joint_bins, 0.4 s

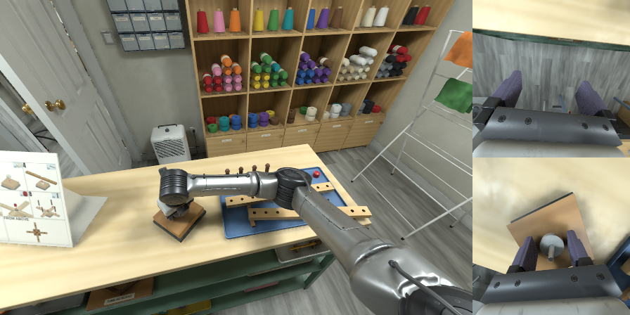R joints 63 35 -65 96 53 -90 -124, 601 -184 919, 31 -2 -95, -5 -100 0, 53. L joints 109 49 -102 92 -78 76 2, 596 270 1106, 21 -19 -96, -64 -77 1, 94. Torso joints 393. Base. Camera 217 -61 1469, 50 -54 -67, -73 -68 0

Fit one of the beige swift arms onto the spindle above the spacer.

140 137 142 149 140 92 173 143 128 128 128 128 128 128 128 255 128 128 128 128
